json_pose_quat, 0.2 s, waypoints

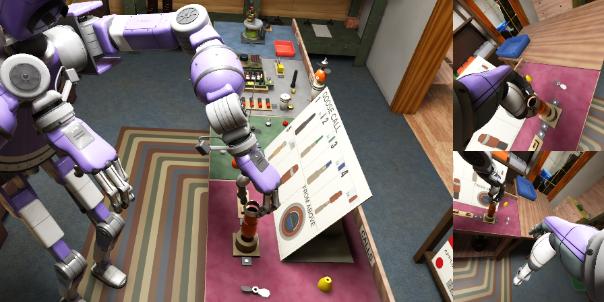R 442 -174 287, 0 0 -100, 100 0 0, 96, tips 15 -12 123, 21 106 124, 4 106 125, -13 107 122. L 666 34 161, -1 -2 -100, -100 9 1, 30, tips 15 -22 124, 25 -66 126, 7 -67 125, -10 -43 55. Base. Camera 834 -485 808, -32 67 -67, 87 49 7
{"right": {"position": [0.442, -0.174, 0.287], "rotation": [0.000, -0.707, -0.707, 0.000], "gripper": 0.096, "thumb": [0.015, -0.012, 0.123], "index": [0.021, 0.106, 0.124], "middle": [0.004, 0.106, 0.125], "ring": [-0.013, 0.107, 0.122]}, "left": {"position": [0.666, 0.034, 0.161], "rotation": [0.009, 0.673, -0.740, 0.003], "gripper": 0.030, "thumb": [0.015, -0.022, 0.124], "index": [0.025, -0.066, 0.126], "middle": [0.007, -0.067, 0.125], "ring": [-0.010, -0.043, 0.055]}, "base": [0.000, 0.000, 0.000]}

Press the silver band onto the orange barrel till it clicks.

{"right": {"position": [0.441, -0.174, 0.287]}, "left": {"position": [0.666, 0.033, 0.152], "rotation": [-0.001, 0.671, -0.741, 0.002], "gripper": 0.016, "thumb": [0.017, -0.037, 0.121], "index": [0.023, -0.058, 0.124], "middle": [0.006, -0.063, 0.124], "ring": [-0.010, -0.042, 0.056]}, "base": [-0.001, 0.000, 0.000]}
